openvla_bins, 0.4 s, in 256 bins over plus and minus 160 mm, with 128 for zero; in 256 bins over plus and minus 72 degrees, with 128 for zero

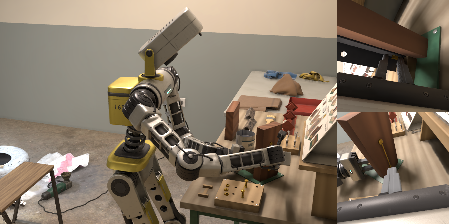R 406 181 1592, 25 16 96, 96 8 -26, 0. L 374 218 1754, 97 23 3, -23 96 15, 21. Base. Camera 1667, 0 -94 -33

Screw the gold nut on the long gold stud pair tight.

128 128 128 128 128 128 0 129 124 128 87 108 182 63 128 128 128
